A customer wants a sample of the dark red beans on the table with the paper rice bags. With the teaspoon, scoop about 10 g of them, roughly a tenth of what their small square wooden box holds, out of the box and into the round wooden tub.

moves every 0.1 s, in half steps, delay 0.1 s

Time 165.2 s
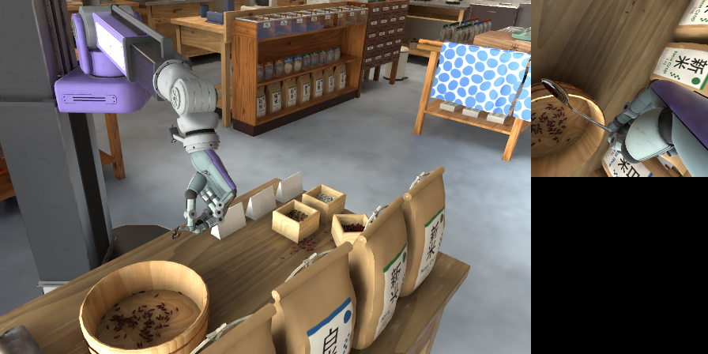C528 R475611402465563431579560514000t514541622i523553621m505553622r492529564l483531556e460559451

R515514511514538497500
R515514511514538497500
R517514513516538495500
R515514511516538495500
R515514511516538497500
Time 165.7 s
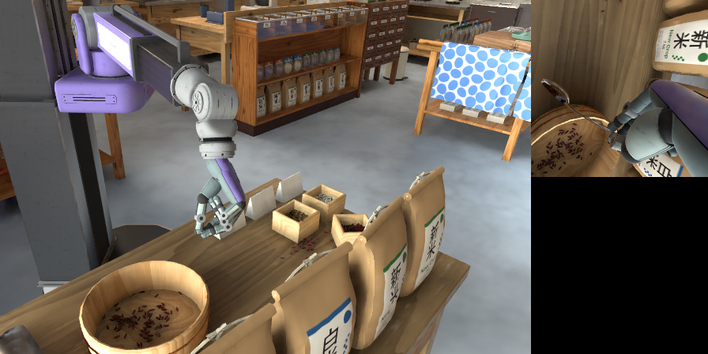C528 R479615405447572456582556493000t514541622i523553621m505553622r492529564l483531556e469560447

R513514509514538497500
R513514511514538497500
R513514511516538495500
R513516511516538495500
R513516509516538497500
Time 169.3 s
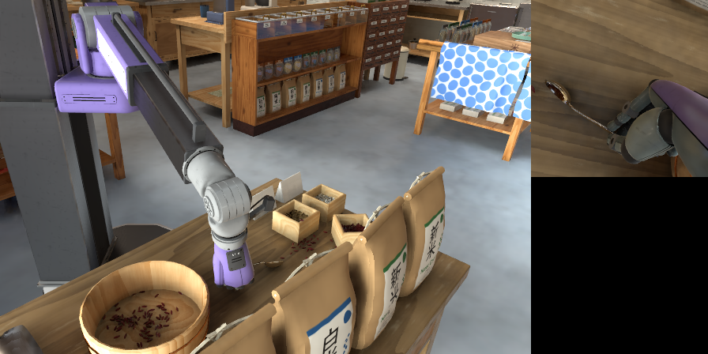C528 R491652420478571567533570437000t514539623i523554621m506554622r492529564l483531556e477591423

Rm500501500r499500500l501500500
R500494498t500497500i500503501m500504500r499500500
R502496494t500493500i500508502m500508500r500500503l500499504
R503496488t500493500i500508502m500508501r500501507l499500509
R505496484m500506501r500501505l499500507
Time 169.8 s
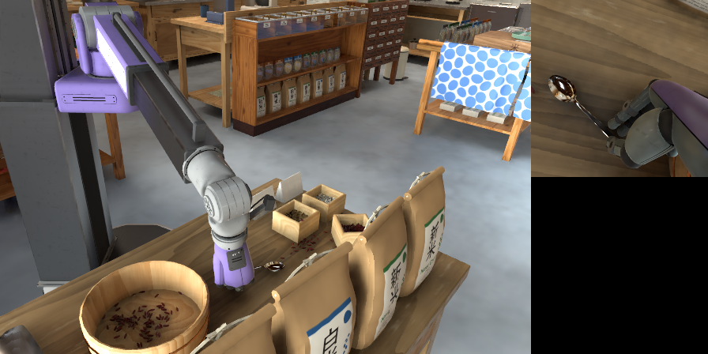C528 R491651419478571567533570437011t514534622i523560622m506560622r492529567l483531558e477591423

R507490482r499500503l499501509
R507482482r499501503l500501506
R505472486t501500500l500501506
R503462490r500501503l501501502
R502452492r500501503l501501502
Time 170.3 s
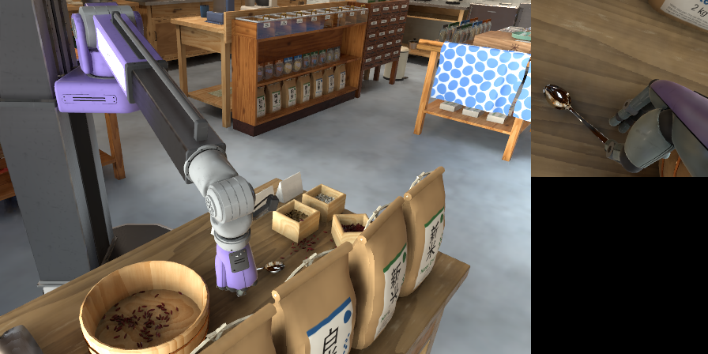C528 R493648415477571567533570437018t514531622i523563623m506564623r492530574l481531568e478588418

R502446492r500501503l501501502
R504438492
R503434490
R504442492
R502456494
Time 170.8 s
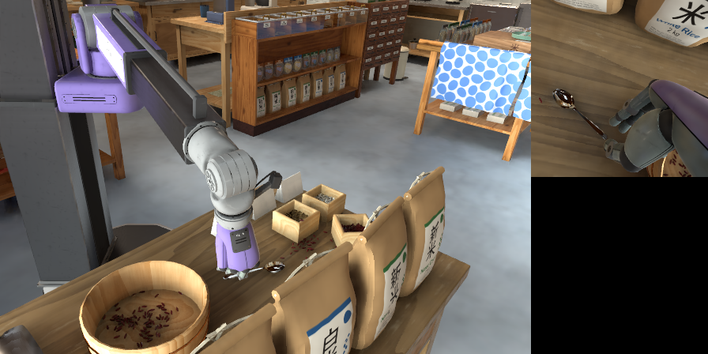C528 R494634412478571567533570437018t515531622i523563623m506564623r492532578l482532570e479577416

R500476498
R500488500
hold
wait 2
Rt500499500i500503500
Rt499490502i499513501m500495497
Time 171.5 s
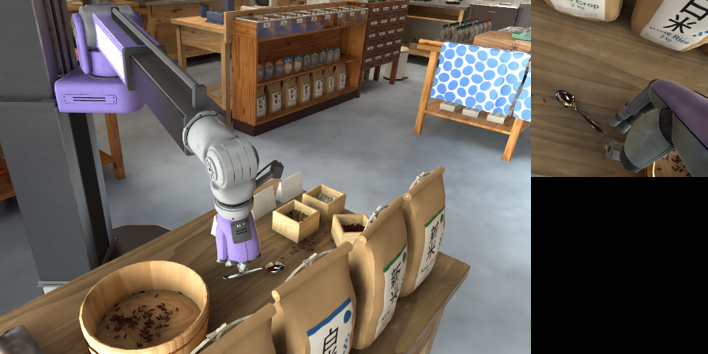C528 R494629411478571567533570437018t515531622i523563623m506564623r492532578l482532570e479572415

Rt500476503i498526500m499482485
Rt500469501i495532496m500477474
Rt501472499i496527495m501481474
Rt500480497i494515495m501490478
Ri496506498
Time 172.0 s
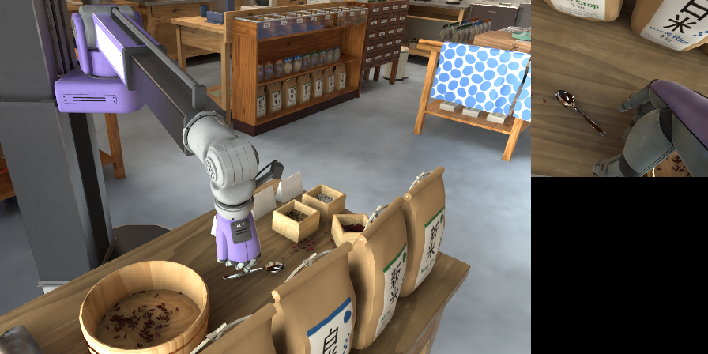C528 R494629411478571567533570437053t515501624i519597621m506541599r492532578l482532570e479572415

Rm500498494
hold
R502498504500498498500t500503500i500497501
R504500506498494496500t500507500i500494502
R513502511496488494500t500510500i500492502
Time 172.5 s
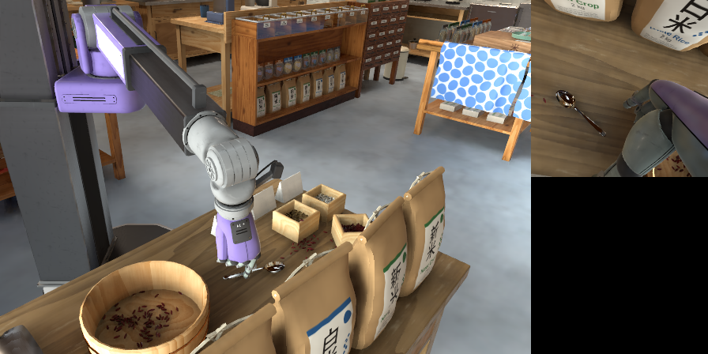C528 R494629412478571567533570437063t515491622i515603619m506536587r492532578l482532570e479572415

R521504519493480490500t500510500i500490503
R529506526493474486500t500509496i499491498
R532508528491470482500t500511489i500491494
R534508530489468481500t500510487i500491488
R534508530489468481500t501509489i501491486
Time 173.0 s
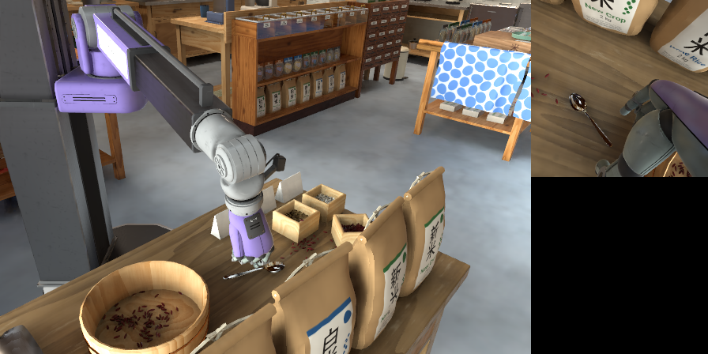C528 R498631415474575561547565440043t515505620i515589621m506536587r492532578l482532570e482573421

R534508532489468481500t501508493i501491490
R534508530491468482500t501509495i501490495
R534508530491468482500t501510496i501490498
R534508530489466483500t501510498i501494499
R534508530489466481500t501504499i501494499
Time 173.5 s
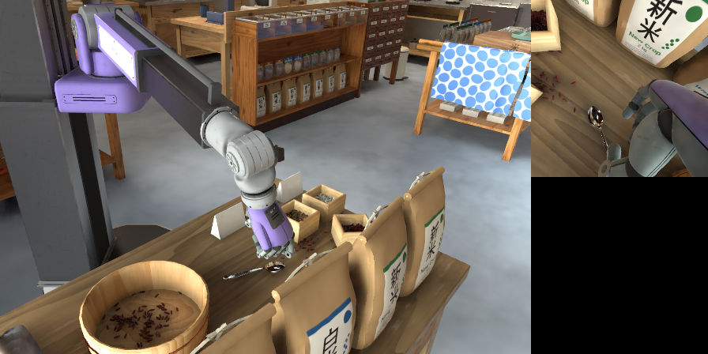C528 R507633422471584546571551452020t516520605i517575606m506536587r492532578l482532570e485575430

R532508530489468481500t501502500
R534508530491468480500i500496500
R532510530491468480500t500502500i500498500
R532510530491468482500t499499500
R532510530489468483500t500503499i501495498m500499497r500499497l501500498
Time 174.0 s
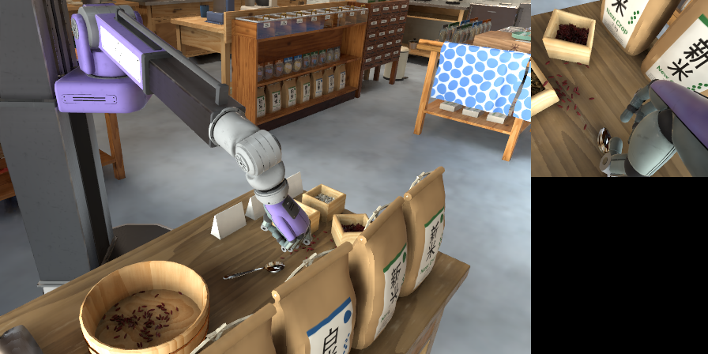C528 R516636429475592529590533473009t518528604i518567605m506536587r492532578l482532570e487578438

R534508530489468483500t500501500i500499500m500501500r500499500l500500501
R534508530489468481500t500503499i500497499m500500499r500500499l501500500
R532508530491466480500t500500501i499502501m500501501r500500501l500500501
R530510528491466480500m500500501
R530510528491468482500
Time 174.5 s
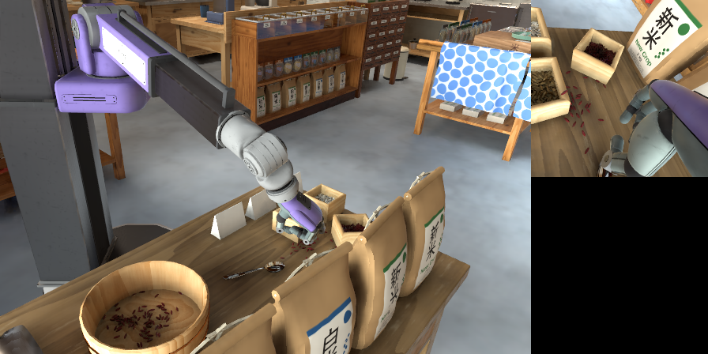C528 R525639435483598514598518497005t517530604i518564604m506536586r492531578l482532570e490581444

R532510530491468482500i500501500
R532508528491468482500
R529508526491470482500t500500499
R523506521493476484500
R515504517495484490500
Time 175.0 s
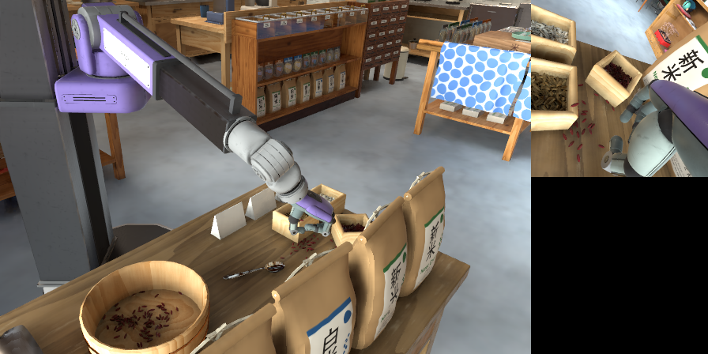C528 R533642441495600503597504524007t517529604i518566605m506536587r492531578l481532570e493586448

R509502510498490494500
hold
hold
hold
R498508504
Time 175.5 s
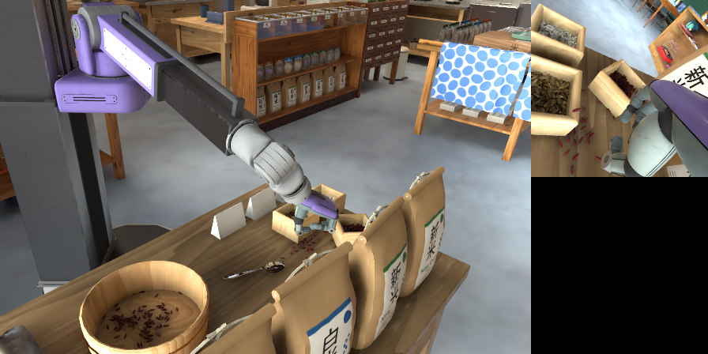C528 R535643443500600500595500532007t518529604i518566605m506536587r492531578l481532570e493587449

R496518506
R497528510
R497534510
R497538512498500500500
R497536510
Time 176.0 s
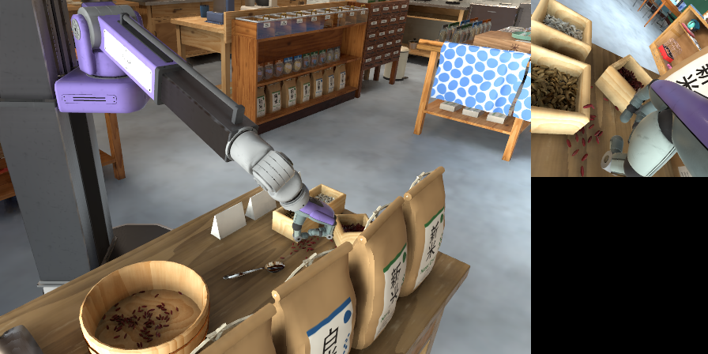C528 R535649445500600501595500532007t518529604i518566605m506536587r492531578l481532570e493592450

R498532506
R498528502
R498522500
R498512500
R500504500
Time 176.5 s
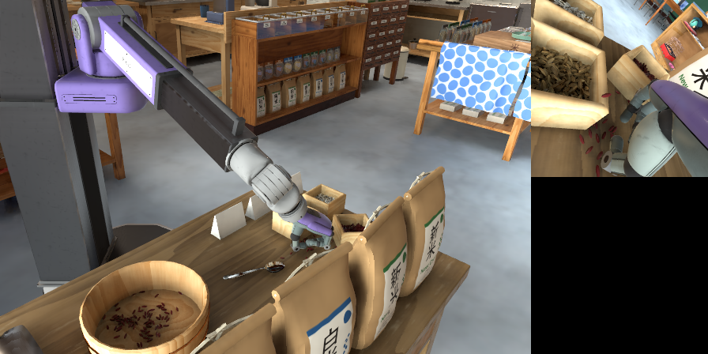C528 R534657446500600500595500532007t518529604i518566605m506536587r492531578l481532570e493599451

hold
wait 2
R498500500
R500506500
R500510502500502500500
R500512502
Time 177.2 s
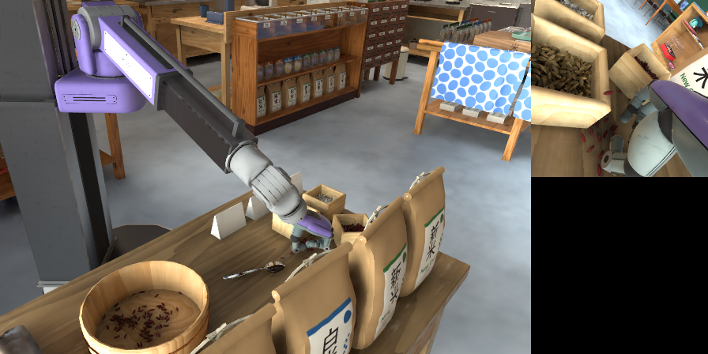C528 R534657446500600500595500532007t518529604i518566605m506536587r492531578l481532570e493600451

R498510502
R500498500
R498496500
hold
hold
